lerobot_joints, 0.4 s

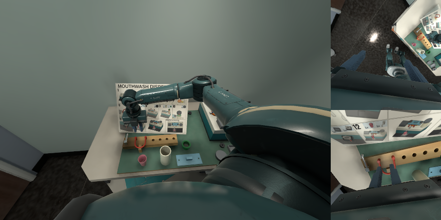R joints 77 33 -92 88 -101 80 -94, 494 -145 135, 0 0 -100, -50 -87 0, 22. L joints -16 146 43 76 142 -110 26, 392 278 620, 0 0 -100, 0 -100 0, 110. Torso joints 485. Base. Head -35 42. Camera 98 -48 620, 61 -43 -67, -57 -82 0
{"right_j1.pos": 76.8, "right_j2.pos": 32.6, "right_j3.pos": -92.2, "right_j4.pos": 87.9, "right_j5.pos": -100.8, "right_j6.pos": 80.5, "right_j7.pos": -93.5, "right_grip.pos": 20, "left_j1.pos": -16.4, "left_j2.pos": 146.3, "left_j3.pos": 42.9, "left_j4.pos": 76.1, "left_j5.pos": 141.7, "left_j6.pos": -110.0, "left_j7.pos": 26.3, "left_grip.pos": 100, "t1.pos": 485.0, "forward.pos": 0.0, "left.pos": 0.0, "turn_left.pos": 0.0, "pan.pos": -35.0, "tilt.pos": 42.0}

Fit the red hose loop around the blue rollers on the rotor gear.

{"right_j1.pos": 74.8, "right_j2.pos": 31.9, "right_j3.pos": -93.1, "right_j4.pos": 86.1, "right_j5.pos": -102.3, "right_j6.pos": 78.3, "right_j7.pos": -94.1, "right_grip.pos": 69, "left_j1.pos": -16.4, "left_j2.pos": 146.3, "left_j3.pos": 42.9, "left_j4.pos": 76.2, "left_j5.pos": 141.7, "left_j6.pos": -110.0, "left_j7.pos": 26.3, "left_grip.pos": 100, "t1.pos": 485.0, "forward.pos": 0.1, "left.pos": 0.0, "turn_left.pos": 0.0, "pan.pos": -34.9, "tilt.pos": 42.0}
